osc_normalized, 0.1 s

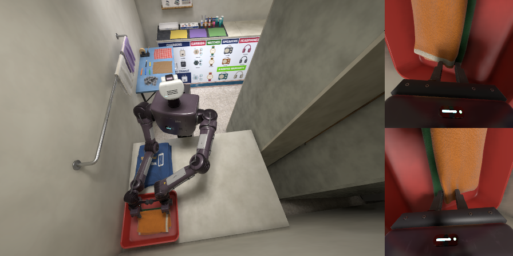R 674 -167 61, 40 12 -91, 87 25 42, 30. L 621 20 61, 40 12 -91, -87 -25 -42, 30. Base. Camera 609 214 1212, -51 -10 -85, -16 99 -2

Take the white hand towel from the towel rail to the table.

[-0.011, -0.004, 0.003, -0.007, 0.030, 0.000, 0.46, -0.016, -0.006, 0.000, -0.008, 0.030, 0.000, 0.45, 0.000, 0.000, 0.000]
